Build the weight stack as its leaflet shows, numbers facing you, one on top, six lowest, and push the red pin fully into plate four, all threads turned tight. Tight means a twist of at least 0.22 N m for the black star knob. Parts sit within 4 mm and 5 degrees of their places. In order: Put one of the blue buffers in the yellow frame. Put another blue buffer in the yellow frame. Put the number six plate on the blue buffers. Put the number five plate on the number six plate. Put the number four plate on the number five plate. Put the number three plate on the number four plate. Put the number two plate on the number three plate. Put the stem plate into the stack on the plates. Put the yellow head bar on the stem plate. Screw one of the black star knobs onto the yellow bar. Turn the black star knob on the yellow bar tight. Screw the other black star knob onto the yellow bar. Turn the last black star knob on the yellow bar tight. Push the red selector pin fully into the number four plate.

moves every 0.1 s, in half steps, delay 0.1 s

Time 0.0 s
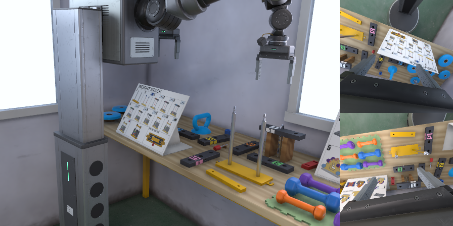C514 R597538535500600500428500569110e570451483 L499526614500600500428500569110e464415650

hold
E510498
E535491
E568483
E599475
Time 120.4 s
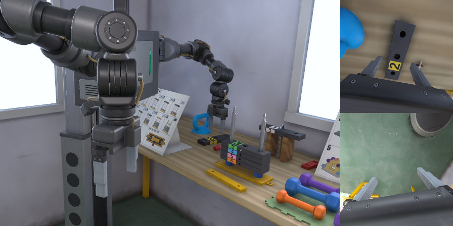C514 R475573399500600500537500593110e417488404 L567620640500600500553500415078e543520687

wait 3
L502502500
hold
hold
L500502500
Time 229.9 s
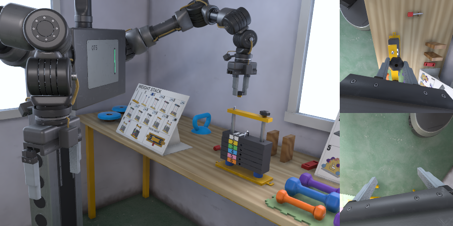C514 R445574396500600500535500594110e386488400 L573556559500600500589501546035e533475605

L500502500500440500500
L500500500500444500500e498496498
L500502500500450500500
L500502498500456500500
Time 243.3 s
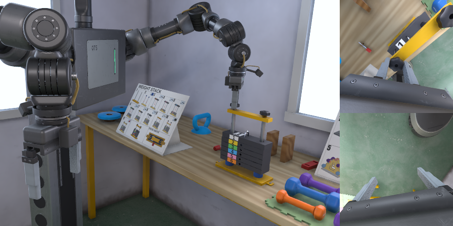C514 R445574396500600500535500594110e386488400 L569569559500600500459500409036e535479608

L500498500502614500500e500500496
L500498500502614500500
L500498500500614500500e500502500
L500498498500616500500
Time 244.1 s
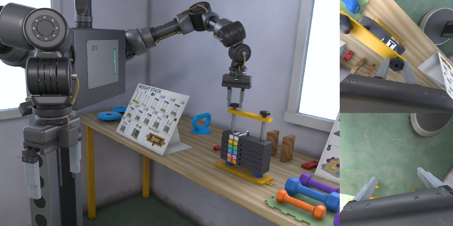C514 R445573396500600500535500594110e386488400 L569569559500600500413500549036e535478607

L498498500500602500500
L498498500500584500500
L498498500500550500500
L498498500500518500500
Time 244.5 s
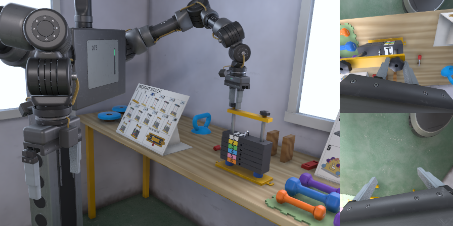C514 R445574396500600500535500594110e386488400 L570569559500600500468500595036e533475605

hold
hold
L498496500500488500511
L498496500500474500500
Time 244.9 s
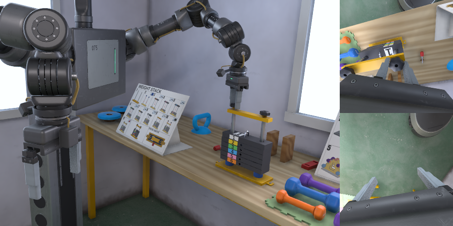C514 R445574396500600500535500594110e386488400 L570569559500600500476500597036e533474605

L498496500500452500500
L498496500500430500500
L500500500500408500500
L502500500500394500500
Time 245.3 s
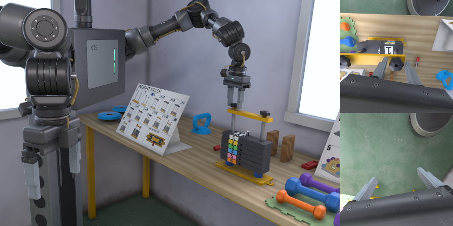C514 R444574396500600500535500594110e386488400 L569568558500600500446500584047e534476606

L502502500500386500500
L500500500500386500500
L498500502500386498500
L498500502500386498500
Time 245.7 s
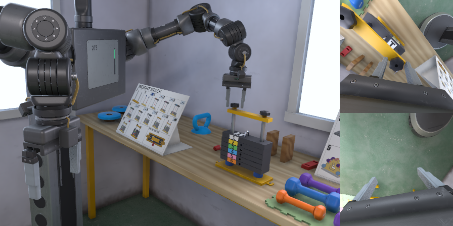C514 R445574396500600500535500594110e386488400 L569568558500600500402500520047e536481608

L500500500500384500500e502504500
L502500500500384500500
L500498500500386500500e498494498
L498500500500384500500
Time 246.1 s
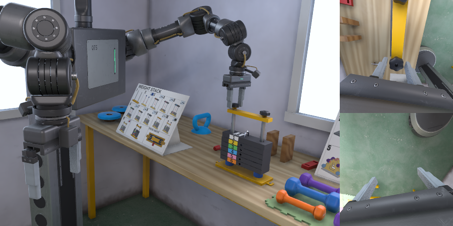C514 R445574396500600500535500594110e387488400 L570568558500600500419500441047e537483609

L500498500500386500500e496492498
L500500502500386500500
L500500500500386500500e498496500
L500502500500386500500
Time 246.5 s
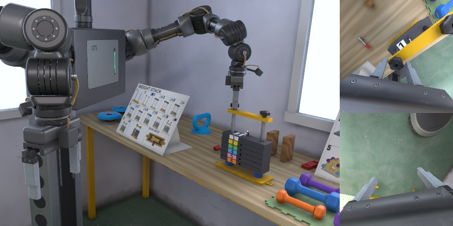C514 R445574396500600500535500594110e386488400 L569568558500600500490500401047e537483609

L500498500500386498500e498496498
L498500502500386500500
L498498500500386500500e498494498
L500500500500386500500
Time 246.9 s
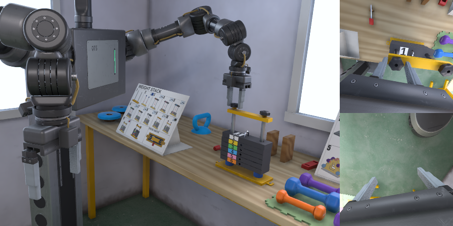C514 R445574396500600500535500594110e386488400 L569568558500600500567500425047e537483609

L500500500500386500500e498494498
L500502502500384500500
L500498500500384500500e498496498
L500500500500386500500e500500500
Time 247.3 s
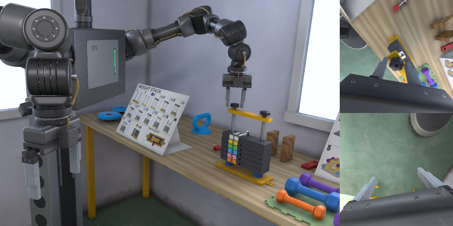C514 R445574396500600500535500594110e386488400 L569568558500600500600500499047e537483609

L500500500500386500500e498494498
L500500502500388500500
L500500500500398500500e502508504
L500500500500418500483e498496500
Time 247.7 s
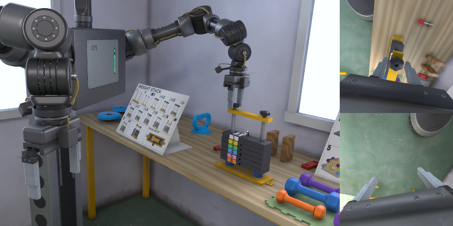C514 R445574396500600500535500594110e386488400 L569568558500600500568500573047e537483609

L500500500500462500500
L498498500500506500500
L498500500500546500500
L500500500500570500500e492482496
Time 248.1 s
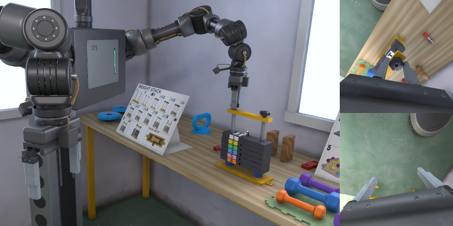C514 R445574396500600500535500594110e387488400 L569568559500600500543500591036e537482608

L500500500500592500500
L500500500500608500492
L500500500500614500500e496492498
L500500500500616500500e500500500
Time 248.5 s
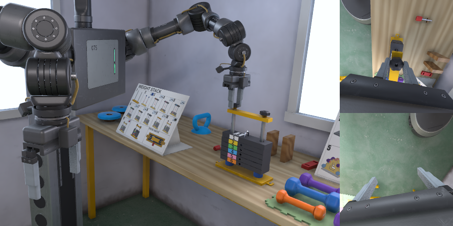C514 R445574396500600500535500594110e386488400 L569568559500600500587500549036e535479607

L500500500500616500500
L500500500500616500500e500500500
L500500500500614500500
L500500500500616502500e502504500
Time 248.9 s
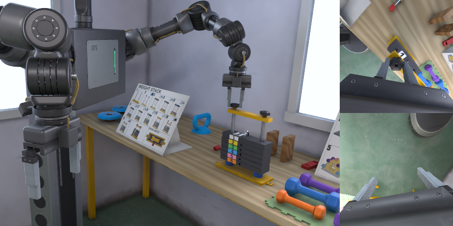C514 R445574396500600500535500594110e386488400 L569568559501600500595499468036e535478607

L498500500502614500500
L498500500500616500500e502504500
L500498500500616502500
L500498500500614502500e502504500
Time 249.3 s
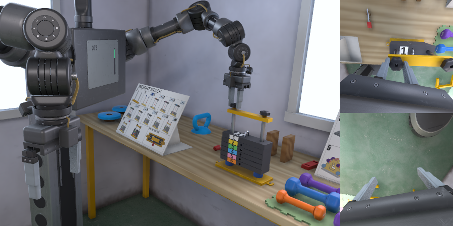C514 R445574396500600500535500594110e386488400 L569568559501600500539500408036e535478607

L500498500502614500500
L500498500502614500500e502504500
L500498500500616500500
L498498500500616500500e500500500
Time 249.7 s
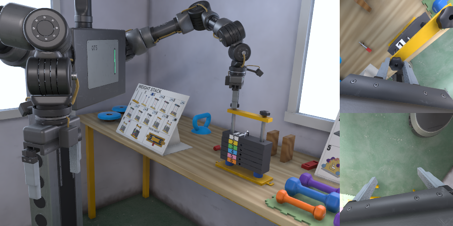C514 R445574396500600500535500594110e386488400 L569568559500600500459500409036e535479607

L498498500500616500500e500500500
L500498500500616500500e500500500
L500498500500616500500e500500498
L500498500500614500500
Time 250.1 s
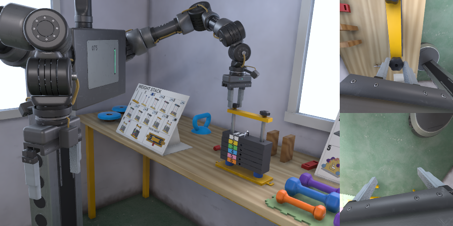C514 R445574396500600500535500594110e386488400 L569568559500600500405500469036e535479607

L500498500500614500500e500498498
L500498500500616500500e500500500
L500498500500614500500
L500498500500612500500
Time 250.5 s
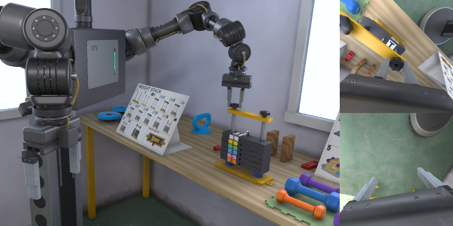C514 R445574396500600500535500594110e386488400 L569568559500600500413500550036e535478607

L500498500502600500500
L500498500502584500500
L500498500500550500500
L500498500500518500500
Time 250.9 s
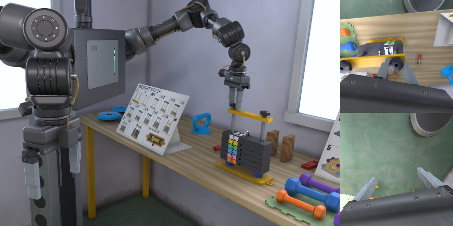C514 R445574396500600500535500594110e386488400 L569568559500600500468500595036e533475606

hold
hold
L500498500500488500512
L500500500500474500500
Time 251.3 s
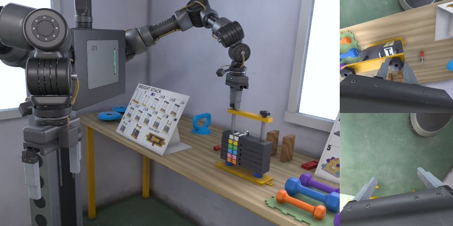C514 R445574396500600500535500594110e386488400 L569568559500600500476500597036e533474605

L500500500500452500500
L498502500500430500500
L498500502500408500500
L500500502500394500500
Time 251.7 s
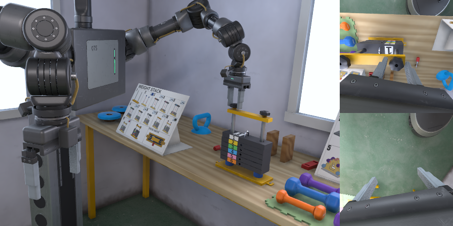C514 R445574396500600500535500594110e386488400 L569568558500600500446500584048e534476606

L500500500500386500500
L500500500500386500500
L500500500500384500500
L500500500500386500500e506514506
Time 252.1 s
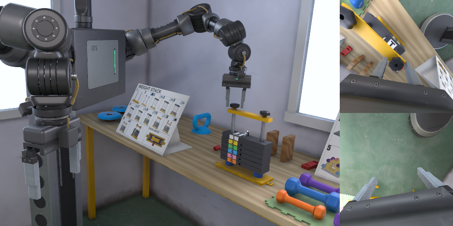C514 R445574396500600500535500594110e386488400 L569568558500600500402500520048e536481608

L500500500500386500500e500500502
L500500502500386500500
L498500500500386498500e500500500
L500500500500386498500e498496500
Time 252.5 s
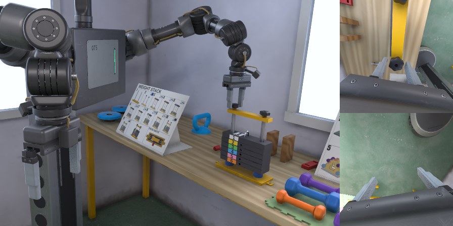C514 R445574396500600500535500594110e386488400 L569568558500600500420500440048e537483609

L500500500500384500500e498494498
L500500500500384500500
L500500500500386500500e498496500
L500500502500386500500
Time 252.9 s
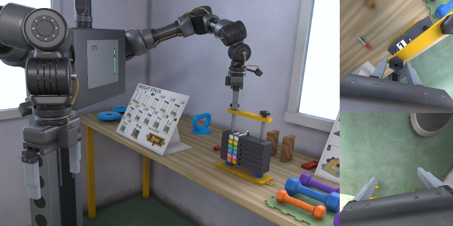C514 R445574396500600500535500594110e386488400 L569568558500600500490500401048e537483609

L500498500500386500500e498496500
L500500500500386500500e500500500
L500500500500384500500e498496500
L498500500500384500500e500500502
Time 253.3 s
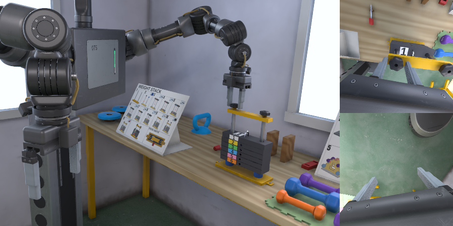C514 R445574396500600500535500594110e386488400 L569568558500600500566500425048e537483609

L500498500500384500500e498498500
L500500500500386500500e500502500
L500500500500384500500e498496500
L500500500500384500500
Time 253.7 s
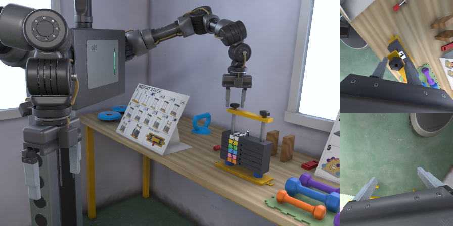C514 R445574396500600500535500594110e386488400 L569568558500600500600500499048e537483609

L500500502500384500500e500500500
L500502502500388500500
L500498500500398498500e498496500
L498500500500418500483
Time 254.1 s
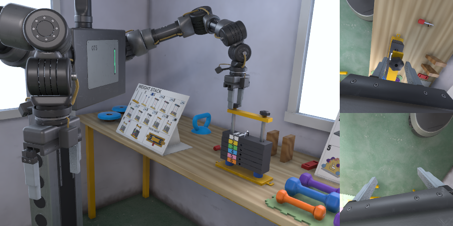C514 R445574396500600500535500594110e386488400 L569568558500600500568500573048e537483609

L498498500500462500500e498494498
L500500502500508500500
L500500500500546500500
L500498500500572500500
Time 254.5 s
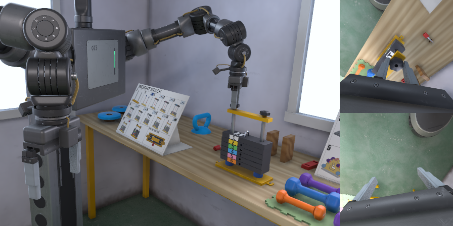C514 R445574396500600500535500594110e386488400 L569569559500600500542500591036e537482609

L500498500500592500500e492480492
L500498500500606500491
L500498500500614500500e496488494
L500498498500614500500
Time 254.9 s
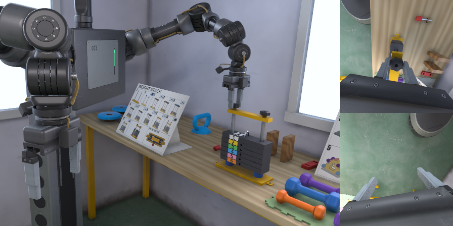C514 R445574396500600500535500594110e386488400 L569569559500600500588500548036e536479608

L500498498500616500500e500500498
L500498498500616500500
L498498498500616502500e502504500
L498498498502614500500
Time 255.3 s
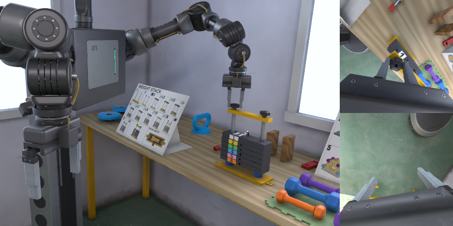C514 R445574396500600500535500594110e386488400 L569569559501600500595499467036e535478607

L498498500502614500500e500500498
L498498500502614500500e502504500
L498498500500616502500
L498498500502614502500e500500496
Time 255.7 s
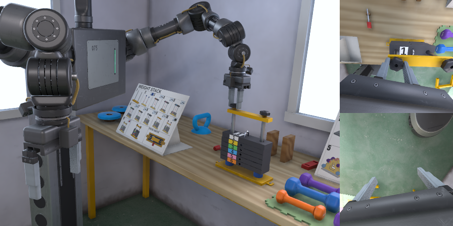C514 R445574396500600500535500594110e386488400 L570569559501600500539500408036e535479608

L498498500502614500500
L498498500502614500500e502504500
L498498500502614500500
L498498500500616500500e500500500
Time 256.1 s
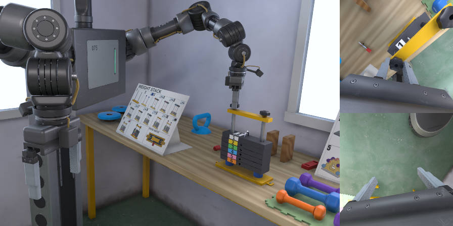C514 R445574396500600500535500594110e386488400 L570569558500600500459500409036e535479608

L498498500500616500500e500500498
L498498500502616500500e502504500
L498498500502616500500
L498498500500616500500e500498498
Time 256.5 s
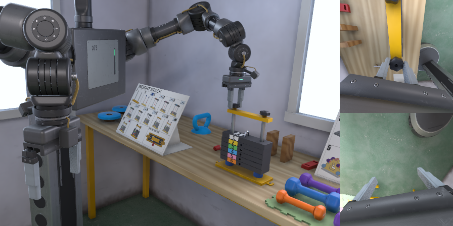C514 R445574396500600500535500594110e386488400 L569569558500600500405500469036e536479607

L498498500500614500500
L500498500500614500500e500500500
L500498500500616500500
L500498500500612500500
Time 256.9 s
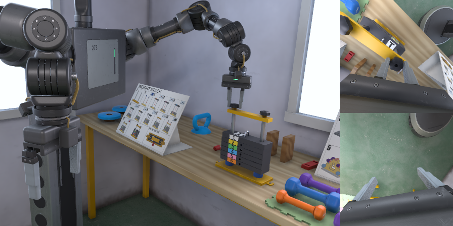C514 R445574396500600500535500594110e387488400 L569569558500600500413500550036e535478607

L500498500500600500500
L500498500502582500500
L500496500502550500500
hold
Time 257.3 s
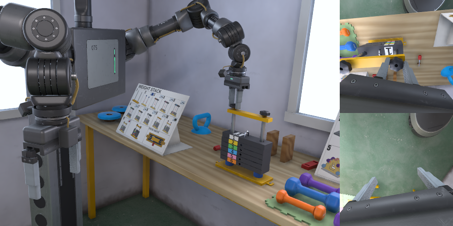C514 R445574396500600500535500594110e387488400 L569569558500600500467500595036e534475606

L500496500500504500500
hold
hold
L500498500502488500512
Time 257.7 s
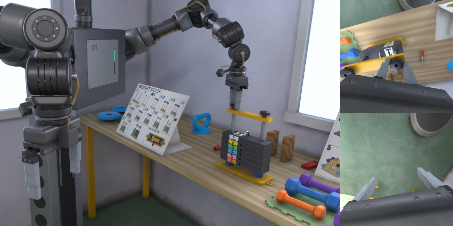C514 R445574396500600500535500594110e387488400 L569569558500600500476500597036e534475606

L500498500502474500500
L500498500500454500500
L500500500500434500500
L500500502500414500500
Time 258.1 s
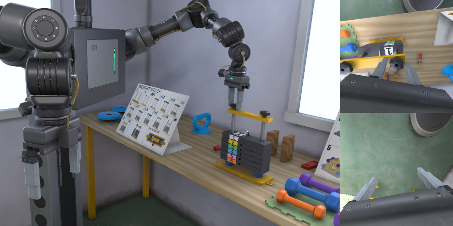C514 R445574396500600500535500594110e387488400 L569568558500600500459500591048e534476606

L500500502500400500500
L500502502500396500500
L500500500500394500500
L498500500500392500500
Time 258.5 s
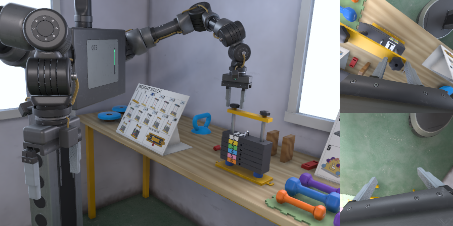C514 R445574396500600500535500594110e386488400 L570568558500600500411500545048e536480608

L500500500500394500500
L500502500500394500500e500504502
L500500500500394500500
L498498500500394500500e498494498
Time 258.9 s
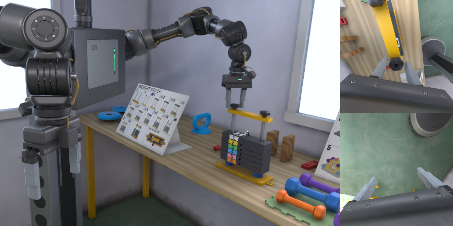C514 R445574396500600500535500594110e386488400 L570569558500600500405500470048e537483609

L498500500500392500500
L500498500500394498500e498496502
L500500502500394500500e498496500
L500498502500394500500e498496498
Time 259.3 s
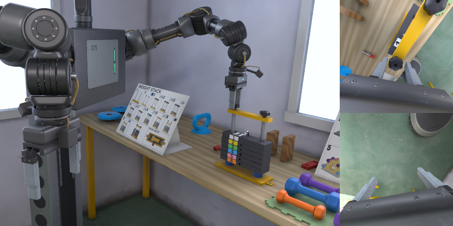C514 R445574396500600500535500594110e386488400 L569569558500600500453500412048e537483609

L500500500500394500500e500500500
L500500500500394500500
L500500500500394500500e500500500
L500502500500392500500e498496498
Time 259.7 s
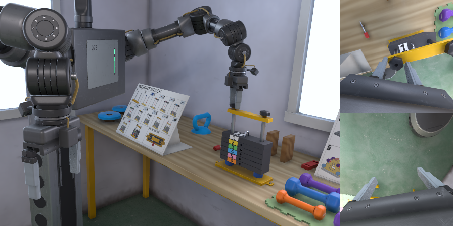C514 R445574396500600500535500594110e386488400 L569568558500600500527500404048e537483609

L500500500500396500500e498494498
L498500500500408500500
L500498500500424500460
L500500502500464500460
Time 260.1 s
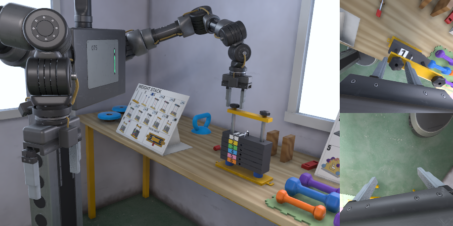C514 R445574396500600500535500594110e387488400 L569569558500600500585500447048e537483609

L500500502500506500460
L500500502500540500464
L500500500500560500500e494484494
L500500500500578500500
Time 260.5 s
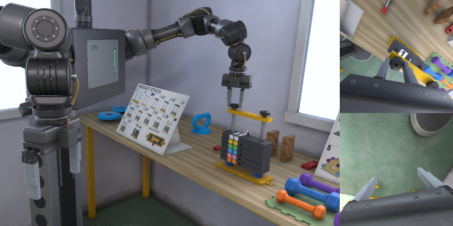C514 R445574396500600500535500594110e386488400 L569568558500600500587500451036e538484609

L500500500500590500500
L500500500500594500500
L500500500500596500500
L500500500500596500500e496492496
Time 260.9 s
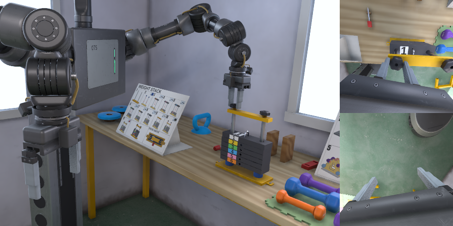C514 R445574396500600500535500594110e387488400 L569568558500600500543500410036e536480608

L500500500500596500500
L500500500500596500500e500500498
L500500500500592500500
L500500500500582500500
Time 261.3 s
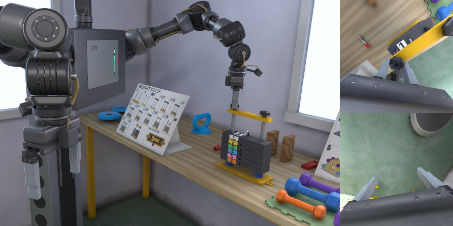C514 R445574396500600500535500594110e386488400 L569568559500600500475500403036e535479607

L500500500500572500500e502504502
L500500500500556500500
L500500500500544500500
L500500498500540500500
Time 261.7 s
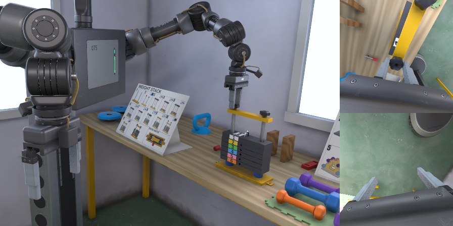C514 R445574396500600500535500594110e386488400 L569568559500600500430500429036e535479608

L500500498500538500500e502504500
L500500498500538500500e504510502
L500500498500538500500
L500500498500538500500
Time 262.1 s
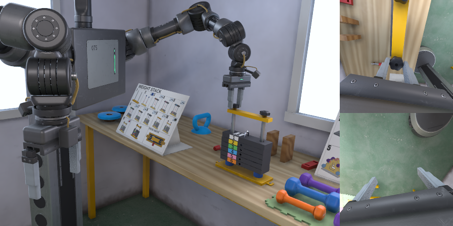C514 R445574396500600500535500594110e386488400 L569568559500600500413500451036e535479608

L500500498500538500500
L500500498500538500500
L500500498500540500500e502502500
L500500498500538500500e504508502
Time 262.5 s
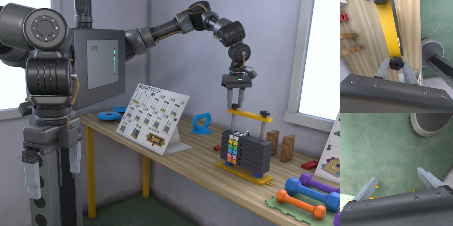C514 R445574396500600500535500594110e386488400 L569569559500600500403500477036e535478607

L500500498500538500500
L500500498500538500500
L500500498500538500500
L500500498500538500500e502504500
